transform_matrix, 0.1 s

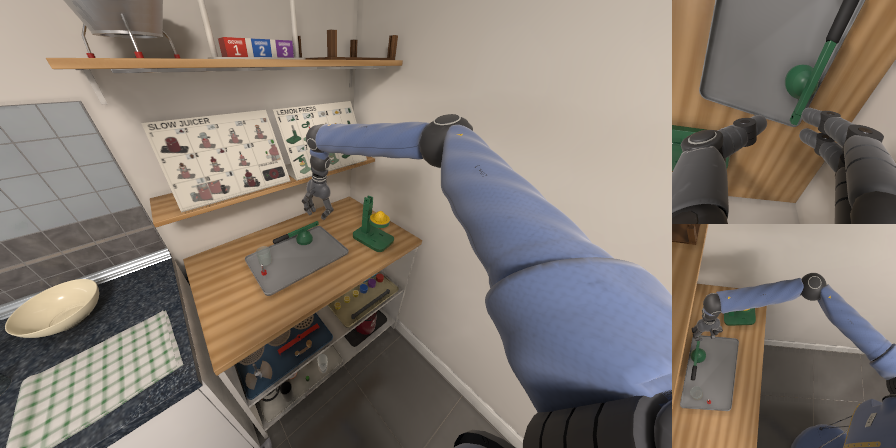R 1011 -209 1023, 15 5 -99, 76 63 15, 44, tips 0 -34 177, 15 33 178, -15 33 178. Base. Camera 143 -32 1591, 78 -24 -58, -30 -96 0
matrix: -0.633 0.759 0.151 1.011 0.772 0.634 0.051 -0.209 -0.057 0.149 -0.987 1.023; gripper: 0.044; thumb: 0.000 -0.034 0.177; index: 0.015 0.033 0.178; middle: -0.015 0.033 0.178
base: 0.000 0.000 0.000

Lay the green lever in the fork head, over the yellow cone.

matrix: -0.443 0.879 0.179 1.015 0.896 0.438 0.064 -0.167 -0.022 0.188 -0.982 1.004; thumb: 0.000 -0.034 0.176; index: 0.015 0.032 0.178
